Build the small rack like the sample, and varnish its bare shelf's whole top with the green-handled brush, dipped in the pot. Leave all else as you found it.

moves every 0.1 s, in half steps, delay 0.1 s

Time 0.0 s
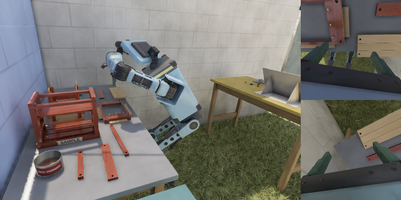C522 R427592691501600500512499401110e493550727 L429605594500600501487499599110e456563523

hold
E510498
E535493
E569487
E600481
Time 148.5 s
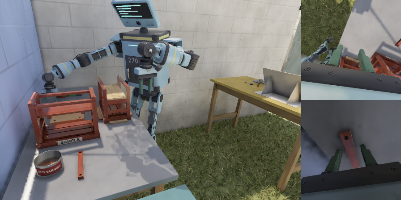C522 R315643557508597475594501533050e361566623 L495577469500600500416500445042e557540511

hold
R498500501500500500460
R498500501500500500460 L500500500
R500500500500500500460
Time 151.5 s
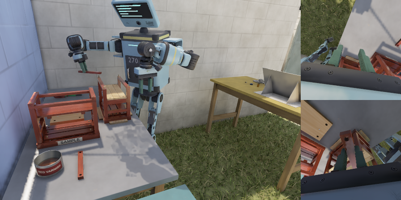C522 R386576570525597497511501599021e350538645 L495577469500600500416500445042e557540511

R603488519502452499500
R601494518501456497500
R593500518499458498500e515496445
R563514512500470500500
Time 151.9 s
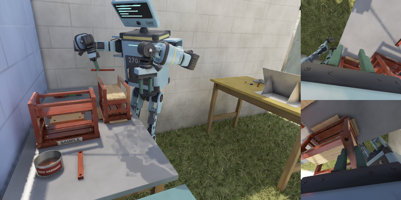C522 R408574575525597506476500597021e352537634 L495577469500600500416500445042e557540511

R529528506500486500500
R507524500
hold
hold
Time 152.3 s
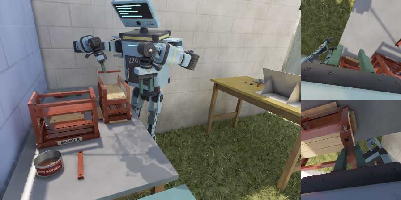C522 R416578577524597510462500593021e353539629 L495577469500600500417500445042e557540511

R500500500
hold
R497500499
R494502497
R494506497500498500500
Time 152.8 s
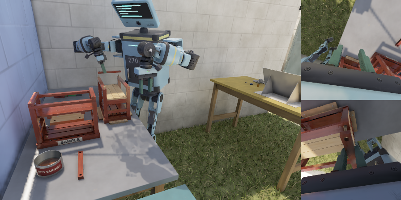C522 R416578577524597510463500593021e353539629 L495577469500600500416500445042e557540511

R496508498
R499510498
R500510500
R501510502
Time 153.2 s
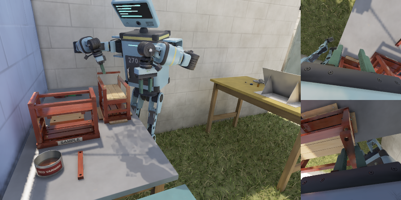C522 R415580576524597510462500592021e353540629 L495577469500600500416500445042e557540511

R500510500
R500512500
R500512500
R500510500
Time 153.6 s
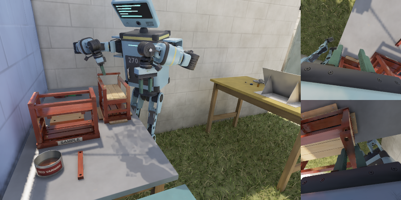C522 R415582576524597510462500592021e353541630 L495577469500600500416500445042e557540511

R500510500
R500510500
R500510500
R500510500
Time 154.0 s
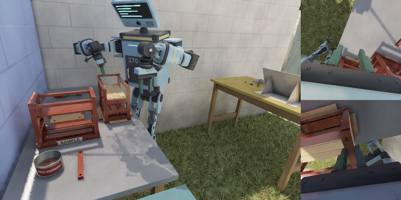C522 R415584576524597510462500592021e353542630 L495577469500600500416500445042e557540511

R498510501
R498510501
R500510500
R500500500
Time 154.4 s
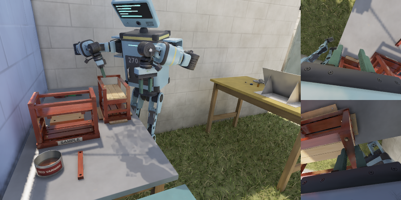C522 R415586576524597510462500592021e353543630 L495577469500600500416500445042e557540511

hold
hold
hold
hold
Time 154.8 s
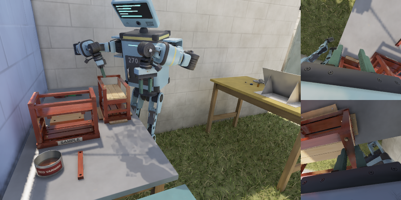C522 R415586576524597510462500592021e353543630 L495577469500600500416500445042e557540511

hold
R500500500500500500521
hold
hold
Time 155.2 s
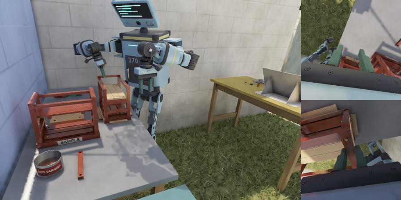C522 R415586576524597510462500592029e353543630 L495577469500600500416500445042e557540511

hold
hold
hold
R500474500
R492450498500506500500
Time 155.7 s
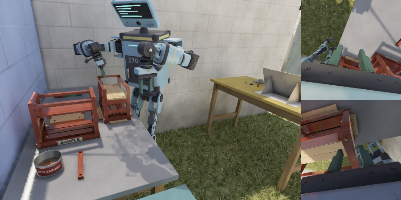C522 R415586576524597510462500592042e353543630 L495577469500600500416500445042e557540511

R460454486500526504500
R427470478502548508500
R407486471501562509500
R399496469500566512500
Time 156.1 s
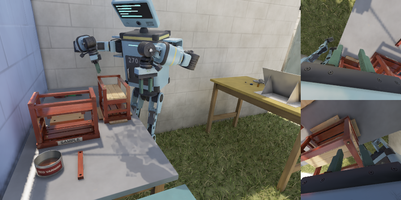C522 R405577573522597505486499599042e352539633 L495577469500600500417500445042e557540511

R399502469503566512500e494488526
R398504467504568511500e497488518
R399504469504568511500e498490508
R398504471504566511500
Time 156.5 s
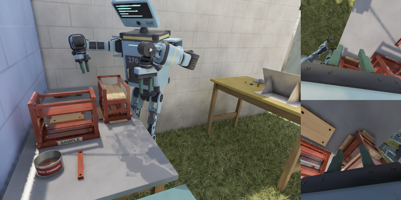C522 R383577565514599497536498593042e351537639 L495577469500600500417500445042e557540511

R396504472506566510500
R401502472508564509500
R405502472508564509500
R413502474507558508500
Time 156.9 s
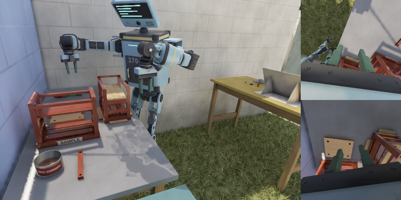C522 R360578559505600497577498564042e351536637 L495577469500600500417500445042e557540511

R432502482506544506500
R455502487503530505500
R478502494502516503500
hold
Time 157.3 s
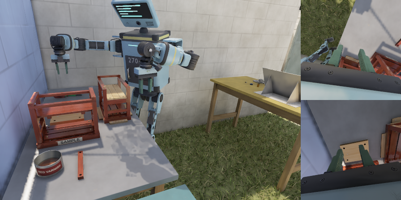C522 R347578555501600500592499538042e352535632 L495577469500600500416500445042e557540511

R500500500
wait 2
B500502497
B501505491
B502509483
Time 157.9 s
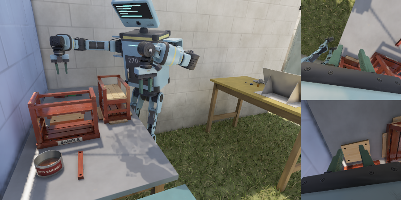C522 R347578556501600500593499537042e353535632 L494577469500600500416500445042e557540510

B502513476
B503517470
R502500499 B504521464
B505524459
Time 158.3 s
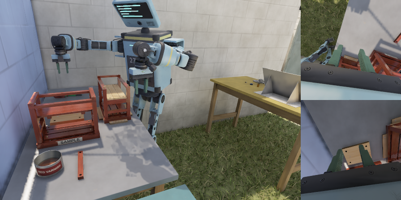C522 R347578562501600500595499531042e358535637 L488577465500600500413500451042e553540503

B505527454
B506529449
B507531444
B507533440
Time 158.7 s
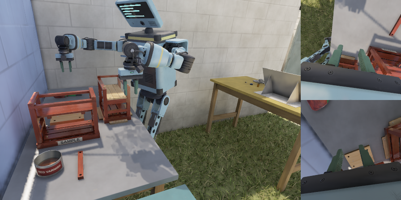C522 R348578574501600500598499518042e369535647 L474577459500600500407500463042e544540487

B507535437
B508537435
B508538435
B508538434
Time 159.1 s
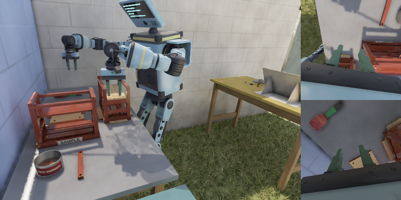C522 R351578588501600500600499501042e386535658 L457577454500600500402500479042e528540468

B509538432
B509538432
B508537434
B508536436
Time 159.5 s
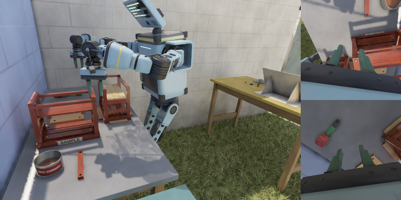C522 R359578606500600500598500479042e407535666 L432577452500600500400500502042e507540451

B507534438
B507532442
B506531445
B506529450
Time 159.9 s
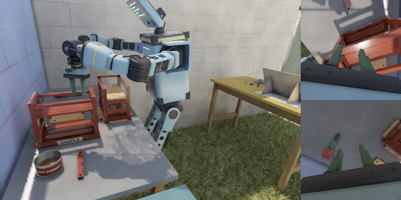C522 R369578620500600500592500461042e427535670 L411577455500600500402500521042e484540440

B505526455
B504523460
B504519466
B503516471
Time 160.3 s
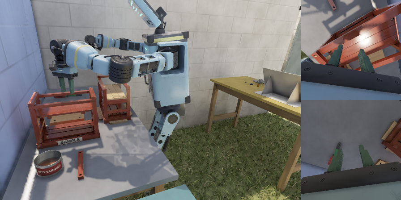C522 R378578628500600500586499448042e442535670 L396577459500600500406500534042e467540434

B502512478
B501508485
B501505492
hold
